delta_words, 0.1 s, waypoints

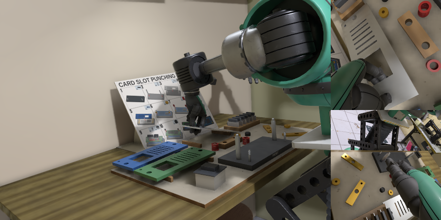R 377 174 1371, 1 100 -1, -10 -1 -100, 30, tips 56 104 74, 27 143 97, 5 153 102, -18 142 101, -40 123 85. L 78 307 1168, -39 81 -43, -55 -58 -60, 0, tips 17 -44 121, 23 -59 125, 6 -52 122, -10 -43 56, -22 -42 51. Base. Camera 1178, -2 18 98, 100 9 0

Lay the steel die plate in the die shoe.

R near 1 close 1t500500500i500500500r500503496l501500500 L left 3 down 3 near 2 tipaway 0t500501500i500500500m500500500r499500501l500500500 B500500500
